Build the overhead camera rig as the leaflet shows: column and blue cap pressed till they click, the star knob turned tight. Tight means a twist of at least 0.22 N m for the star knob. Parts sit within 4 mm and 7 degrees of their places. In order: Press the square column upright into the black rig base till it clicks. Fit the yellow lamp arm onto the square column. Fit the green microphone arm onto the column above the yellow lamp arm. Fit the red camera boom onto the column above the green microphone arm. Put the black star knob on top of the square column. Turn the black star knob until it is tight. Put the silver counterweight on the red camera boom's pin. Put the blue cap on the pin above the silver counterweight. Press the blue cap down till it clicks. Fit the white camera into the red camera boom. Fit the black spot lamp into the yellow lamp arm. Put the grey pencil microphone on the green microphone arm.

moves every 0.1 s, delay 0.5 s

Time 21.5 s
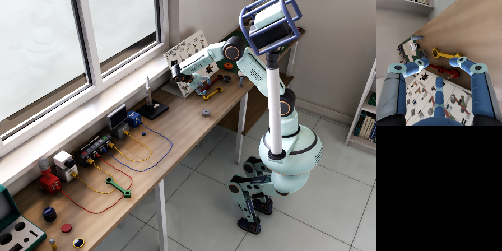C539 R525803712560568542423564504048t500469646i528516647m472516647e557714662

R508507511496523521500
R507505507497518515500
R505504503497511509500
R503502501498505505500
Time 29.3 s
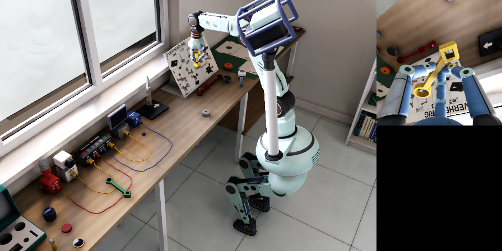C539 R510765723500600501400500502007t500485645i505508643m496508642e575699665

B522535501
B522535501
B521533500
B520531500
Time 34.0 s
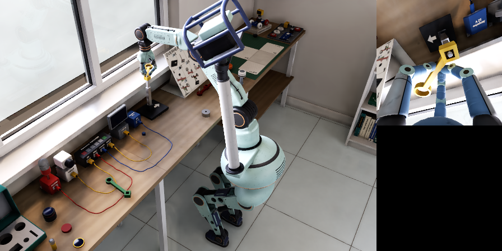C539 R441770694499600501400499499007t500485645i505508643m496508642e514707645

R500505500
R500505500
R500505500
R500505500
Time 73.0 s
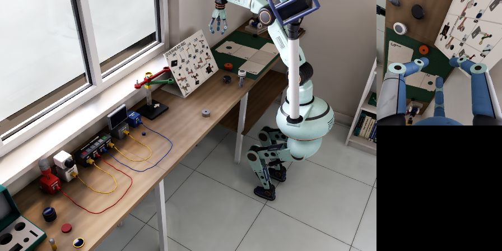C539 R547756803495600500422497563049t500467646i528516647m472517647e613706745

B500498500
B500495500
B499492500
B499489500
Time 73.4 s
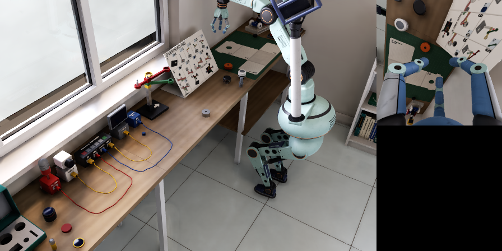C539 R550756806495600499422497563049t500467646i528516647m472517647e616706748

B499486500
B499483500
B498480500
B498477500
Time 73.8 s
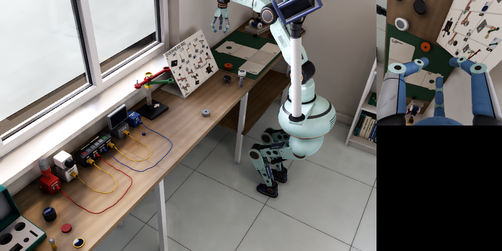C539 R551756807495600500422497563049t500467646i528516647m472517647e617706749

B498475500
B498473500
B498471500
B498468501
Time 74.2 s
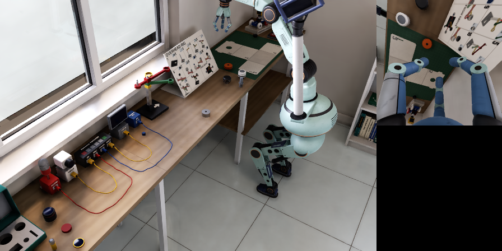C539 R554756811495600500422497563049t500467646i528516647m472517647e621706754

B498466501
B497465500
B497465500
B497463500
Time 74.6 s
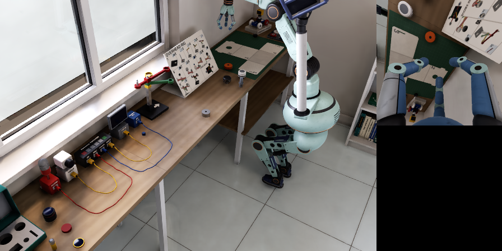C539 R561756820495600500422497563049t500467646i528516647m472517647e627706762

B497462500
B497462500
B497462501
B497461501
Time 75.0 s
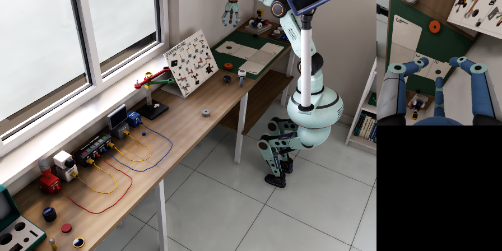C539 R570756832495600500422497563049t500467646i528516647m472517647e636706774

B497461500
B497461500
B498462500
B498464500
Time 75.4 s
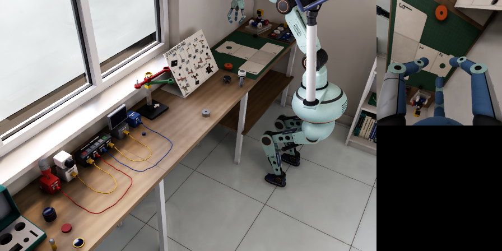C539 R581756845495600499422497563049t500467646i528516647m472517647e647706787

B497464500
B497466501
B497468501
B498469500
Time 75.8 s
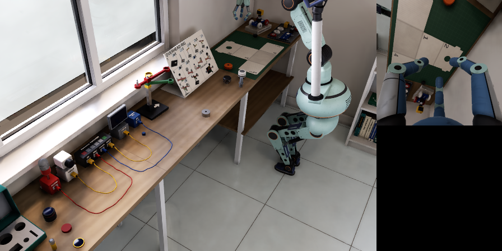C539 R591756858495600500422497563049t500467646i528516647m472517647e657706800

B498471500
B498474500
B498477500
B499479500
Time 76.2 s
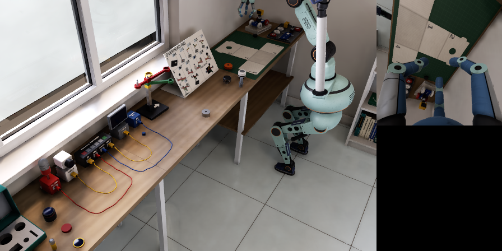C539 R601756870495600499422497563049t500467646i528516647m472517647e667706813

B499482500
B499484500
B499487500
B499490500
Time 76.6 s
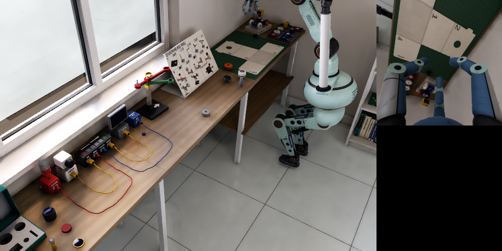C539 R609756880495600499422497563049t500467646i528516647m472517647e675706823

B499494500
B500497500
hold
hold
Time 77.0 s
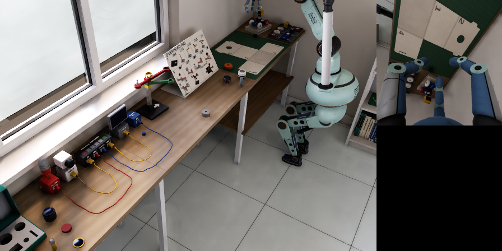C539 R613756887495600499422497563049t500467646i528516647m472517647e680706829

hold
hold
R503509508500496500500
R507520517500492500500
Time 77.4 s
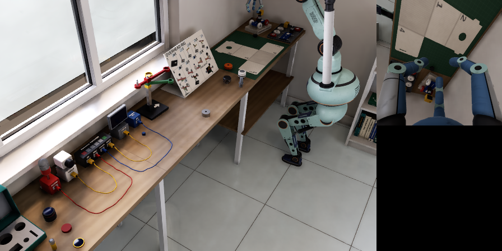C539 R616756889495600499422497563049t500467646i528516647m472517647e682706832

R510531526500488499500
R512536532500484499500
R513540534501483499500
R513540535501483499500
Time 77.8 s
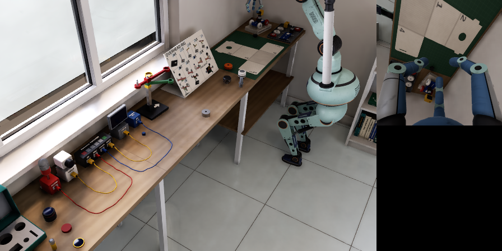C539 R615756889495600500421497562049t500467646i528516647m472517647e682706832

R513540535501483499500
R513540535501483499500
R514540534501483499500
R513540534501484499500
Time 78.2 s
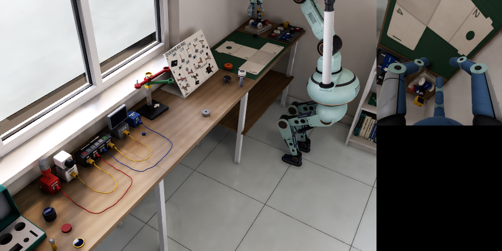C539 R620770901497600498411498545049t500467646i528516647m472517647e681710838

R513540534501484500500
R512540532501484500500
R510535525501487500500
R507529517501492499500
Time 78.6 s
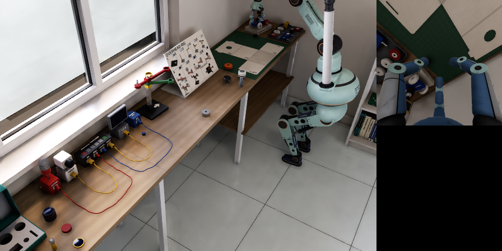C539 R626788917498600498402499520049t500467646i528516647m472517647e680718847

R503520509501496500500
R501513503501499500500
R500506500
hold
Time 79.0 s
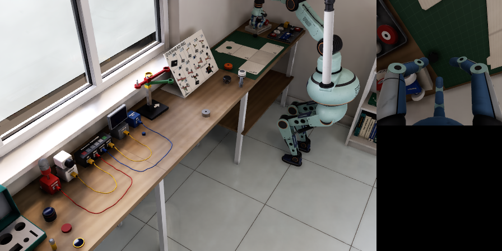C539 R632805931499600499400499496049t500467646i528516647m472517647e679731858

hold
hold
hold
R500505501
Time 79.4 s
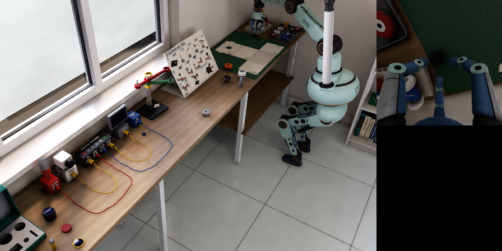C539 R633813934500600500400499491049t500467646i528516647m472517647e679737862

R501511502
R501517502
R500520501
R500518500
R500515499
R500510500
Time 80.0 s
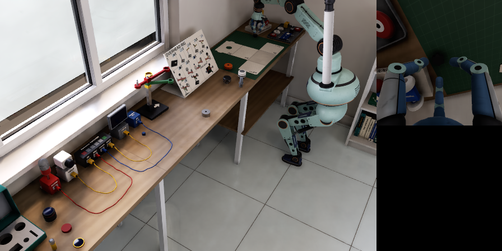C539 R633814935500600500400500491049t500467646i528516647m472517647e679737862

R500506500
hold
hold
hold
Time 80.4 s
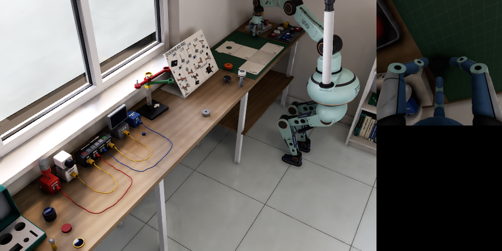C539 R633822935500600500400500491049t500467646i528516647m472517647e678740863

hold
hold
hold
hold
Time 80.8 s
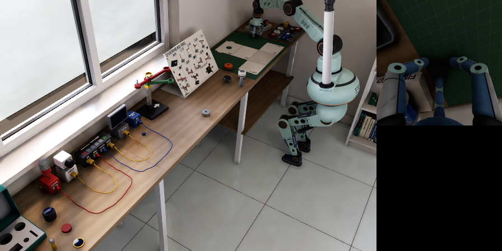C539 R633825935500600500400500491049t500467646i528516647m472517647e678741864

R500500501
hold
R501500500
hold
R500500500
Rt500505500i496498500m504497500
hold
Ri496498500m505497500
Rt500505500i496497500m505497500
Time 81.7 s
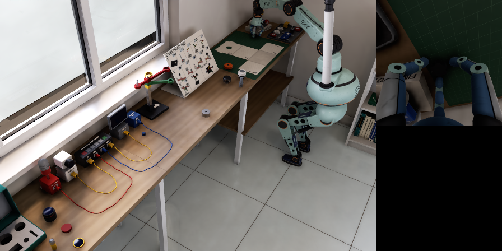C539 R633825935500600500400500491049t500467646i528516647m472517647e678741864

Rt500505500i496497500m505497500
Ri496497500m505497500
Rt500505500i495498500m505497500
Rt500505500i495498500m505497500
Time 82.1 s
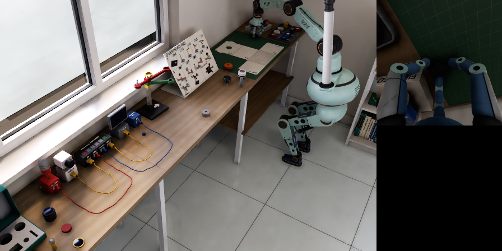C539 R633825935500600500400500491042t500471646i525514647m475514647e678741864

Rt500504498i494497497m507496497
Rt500513494i482489490m519489489
Rt500522487i471483480m530483479
Rt500525486i469483478m532482477
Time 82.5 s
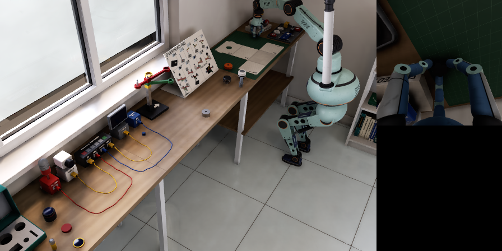C539 R633825935500600500400500491032t500476647i521512647m480512647e678741864

Rm531482478
hold
hold
R499486499
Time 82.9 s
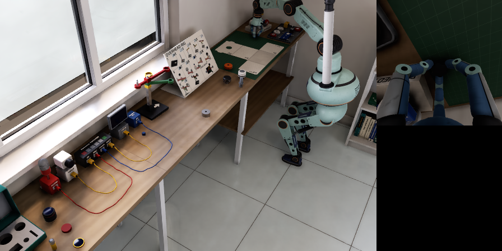C539 R633825935500600500400500491027t500478646i519510646m482510646e678741864

R498471496500498500500
R494461488500487500500
R490458480500474499500
R488457475500467499500
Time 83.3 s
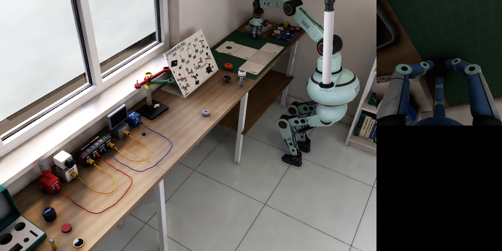C539 R633825935500600500400500491026t500479645i519509645m483511646e678741864

R487460473500466499500
R486460473500466499500i469485479m530481477
R486461473500466499500
R486460473500465499500
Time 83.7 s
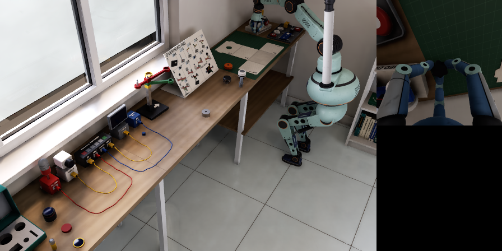C539 R631812932499600500403500477026t500479645i519509645m483511646e678736861

R486461473500466499500
R486460473500465500500
R486460473500465500500
R486461473500466499500
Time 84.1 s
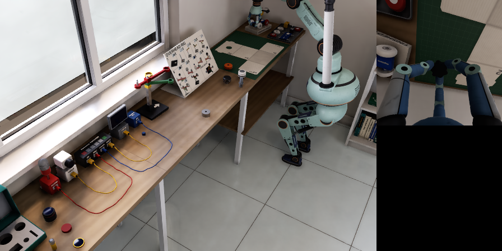C539 R626794920500600501427501432026t500479645i519510645m482511646e678724852

R486461473500465499500
R487462473501466500500
R487462473500467500500
R488467477500471500500
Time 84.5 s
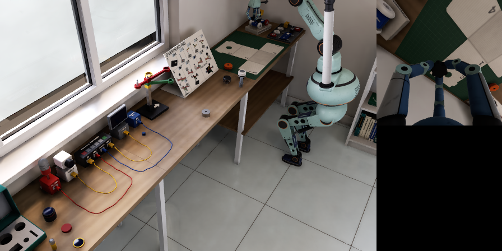C539 R619777908500600502471502404026t500479645i518510645m482510646e678716843

R490476483500477500500
R494484489500485500500
R497490493500491500500
R498495497
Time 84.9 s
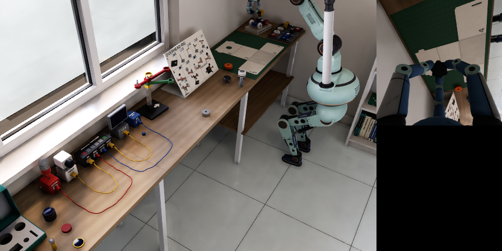C539 R613760896499600503523504403026t500479645i518510645m482510646e677712837

hold
R500500500499500500500
Rt500523488i469486480m531481477
hold
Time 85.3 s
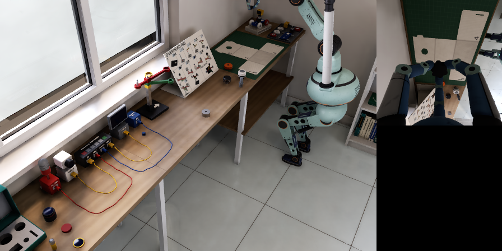C539 R610750889498600504552504414026t500479645i518510645m482510646e675712834

hold
B500501500
B500502500
B500503500
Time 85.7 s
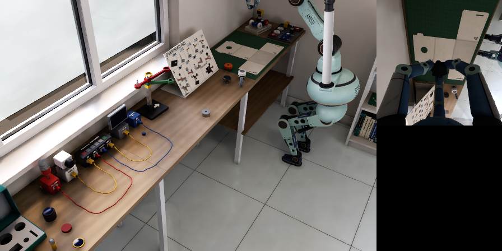C539 R609749889498600503553503415026t500479645i518510645m482510646e675712835

B501505500
B501506500
B501508500
B501509500
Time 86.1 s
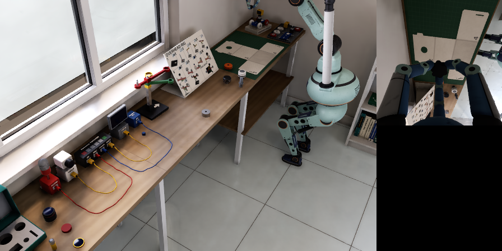C539 R609749889498600503553503415026t500479645i518510645m482510646e675713834

B501510500
B501511500
B501513500
B501515500
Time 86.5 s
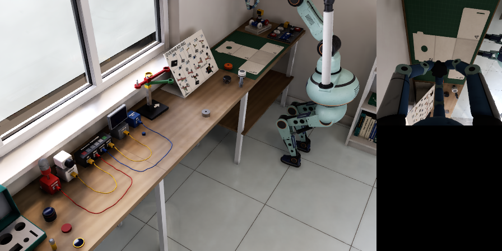C539 R608749887498600503553503415026t500479645i518510645m482510646e673713833

B501516500
B501517500
B502518500
B502519500
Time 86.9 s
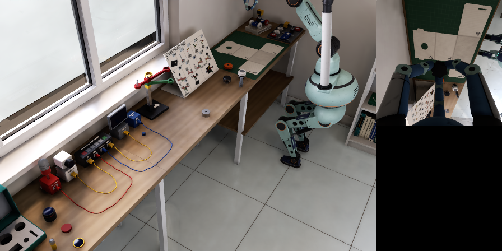C539 R605749883498600503553503415026t500479645i518510645m482510646e671713830

B502520500
B502522500
B502523500
B502524500
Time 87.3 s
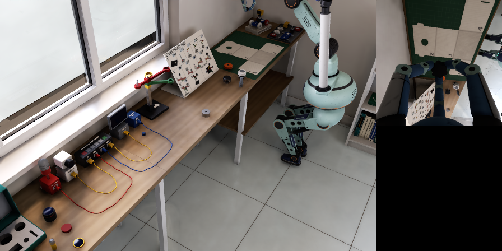C539 R601749877498600503553503415026t500479645i518510645m482510646e666713824

B502525500
B502526500
B503527500
B503528500
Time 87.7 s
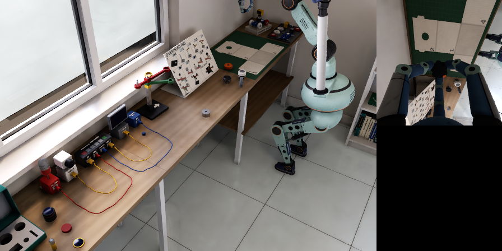C539 R595749870498600503553503415026t500479645i518510645m482510646e661713817

B503529500
B503531500
B503532500
B502532500
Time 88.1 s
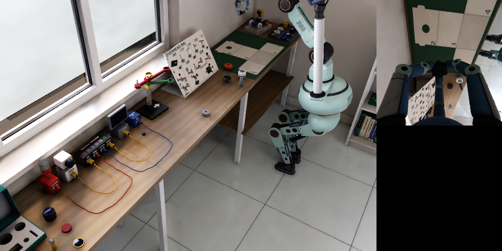C539 R588749861498600503553503415026t500479645i518510645m482510646e654713808

B503533500
R501500500 B503533501
B503535501
B503535500
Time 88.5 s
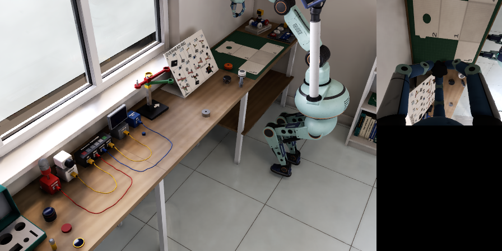C539 R579749851498600503553503415026t500479645i518510645m482510646e645713799

Rm532482476 B503536500
B503537500
B504537500
B504537500
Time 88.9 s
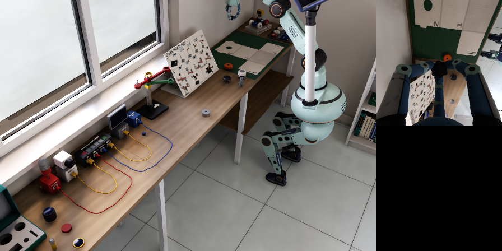C539 R570749840498600503553503415026t500479645i518510645m482510646e636712787

B504538500
R500500500 B503539500
B503539500
B504539500
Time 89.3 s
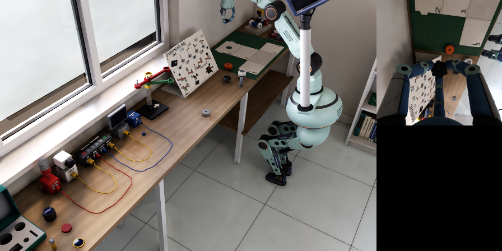C539 R560749827498600503553503415026t500479645i518510645m482510646e626712774

B504540500
B504541500
B503541500
B503541500
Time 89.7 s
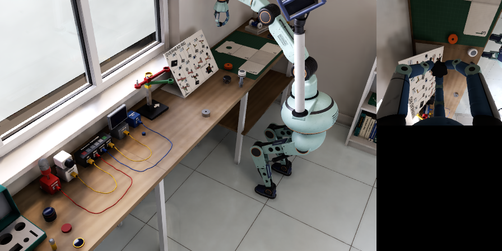C539 R549749814498600503553503415026t500479645i518510645m482510646e616712761

B504541500
B504541500
B504540500
B504541500
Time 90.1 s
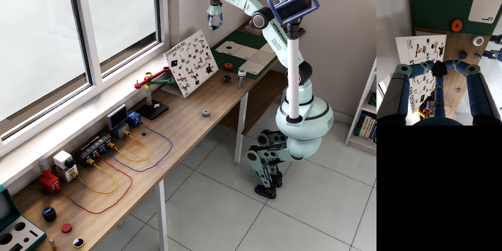C539 R538749800498600503553503415026t500479645i518510645m482510646e605712748

B504541500
B503541500
B503541500
B504541500
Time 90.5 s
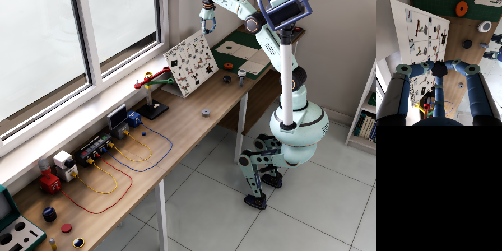C539 R526749786498600503553503415026t500479645i518510645m482510646e593712734

B504540501
B504539501
B503539500
B503539500
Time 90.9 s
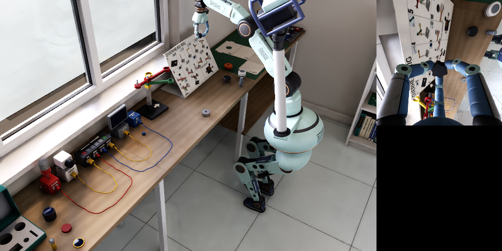C539 R515749772498600503553503415026t500479645i518510645m482510646e582712720

B504539500
B504538500
B503538500
B503537500
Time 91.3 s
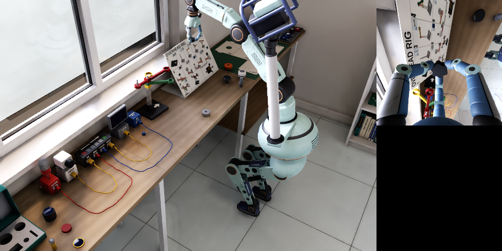C539 R504749758498600503553503416026t500479645i518510645m482510646e571712705

B503537500
B504536500
B504535500
B503534500
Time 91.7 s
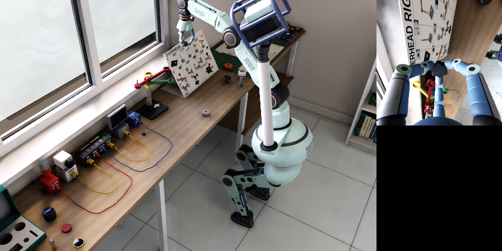C539 R493749744498600503553503416026t500479645i518510645m482510646e560712692

B503534500
B503533500
B503532500
B503531500
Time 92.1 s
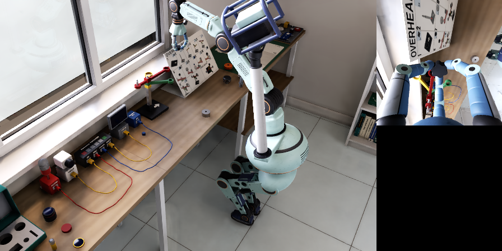C539 R483749732498600503553503416026t500479645i518510645m482510646e550712679

B503531500
B502530500
B502528500
B502527500
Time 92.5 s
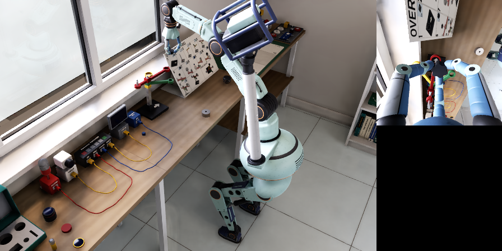C539 R474749720498600503553503416026t500479645i518510645m482510646e540712668

B503526500
B503525500
Rt499522488m532482475 B502524500
B502523500
